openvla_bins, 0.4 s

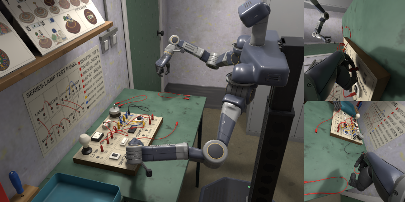R 78 -163 1714, 5 87 50, -75 36 -56, 10, tips 18 29 107, 18 65 108, 6 44 75, -10 40 67, -22 39 60. L -104 253 1237, -55 41 73, -59 43 -68, 0, tips 15 -36 105, 19 -58 109, 7 -45 62, -10 -43 56, -22 -42 51. Base. Camera 874, -5 -87 -50

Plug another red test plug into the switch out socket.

127 128 128 128 128 128 28 128 128 128 128 128 128 128 128 128 128 128 128 128 128 128 127 121 125 130 127 129 0 127 139 135 126 117 135 128 128 133 128 129 130 128 128 131 128 128 128
